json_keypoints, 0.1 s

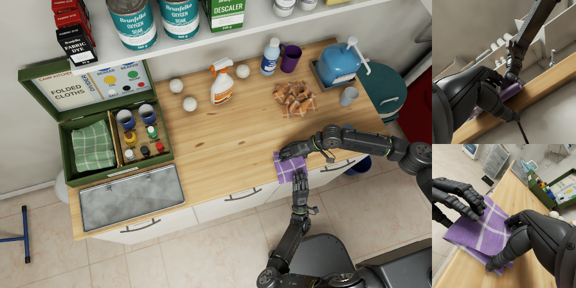R 548 104 913, 1 2 -100, 18 98 2, 81, tips 13 -11 103, 17 89 104, 3 90 105, -11 90 102, -24 88 86. L 473 104 896, 98 -18 -4, -4 0 -100, 70, tips 13 2 104, 18 -80 106, 4 -80 105, -11 -81 102, -23 -80 90. Base. Camera 270 540 2077, 35 -12 -93, -30 -95 1
{"right": {"points": [546.9, 100.9, 1033.1, 538.6, 54.1, 912.0, 556.7, 153.1, 914.3], "thumb": [12.6, -10.5, 103.1], "index": [17.5, 89.1, 104.2], "middle": [3.0, 90.1, 104.8], "ring": [-10.6, 90.1, 102.1], "little": [-23.5, 87.9, 85.7]}, "left": {"points": [355.4, 125.7, 900.4, 471.5, 103.8, 850.7, 474.9, 103.4, 940.9], "thumb": [12.6, 2.4, 104.5], "index": [17.9, -80.4, 105.5], "middle": [3.5, -80.4, 105.1], "ring": [-10.6, -81.1, 102.0], "little": [-23.1, -79.8, 89.9]}, "base": [0.0, 0.0, 0.000]}

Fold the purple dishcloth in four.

{"right": {"points": [548.5, 101.4, 1030.4, 539.6, 53.5, 909.8, 558.0, 152.4, 911.2], "thumb": [12.7, -10.6, 103.1], "index": [17.5, 89.1, 104.4], "middle": [2.1, 88.7, 105.5], "ring": [-10.5, 90.3, 102.1], "little": [-23.5, 87.4, 86.2]}, "left": {"points": [355.6, 125.7, 900.6, 471.7, 103.8, 851.6, 475.3, 103.3, 939.7], "thumb": [12.6, -0.1, 104.5], "index": [17.9, -78.5, 105.5], "middle": [3.5, -78.0, 105.1], "ring": [-10.6, -78.1, 102.0], "little": [-23.3, -78.3, 90.4]}, "base": [0.0, -0.1, 0.000]}
